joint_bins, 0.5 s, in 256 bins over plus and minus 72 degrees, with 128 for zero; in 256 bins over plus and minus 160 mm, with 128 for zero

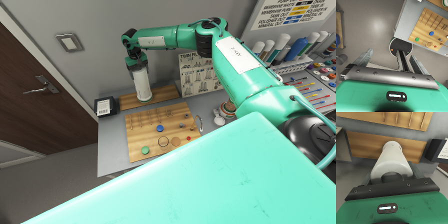R joints 89 18 -106 59 -82 76 -148, 748 -140 224, -1 -1 -100, -14 99 -1, 87. L joints -10 129 33 123 132 -84 46, 403 300 548, 0 0 -100, 0 -100 0, 110. Torso joints 831. Base. Head -25 57. Camera 119 -29 749, 49 -24 -84, -43 -90 0

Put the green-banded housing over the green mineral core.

132 130 130 131 130 132 128 179 128 128 128 128 128 128 128 255 128 128 128 128 128 128
